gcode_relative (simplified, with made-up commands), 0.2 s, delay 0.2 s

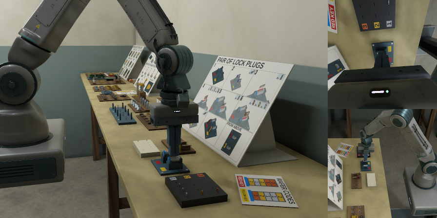R 439 -216 55, 1 1 -100, -100 -1 -1, 0. Camera 205 -948 331, 27 94 -22, 96 -27 0

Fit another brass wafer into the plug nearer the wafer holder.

G91 G1 X0.5 Y0.1 Z-2.2
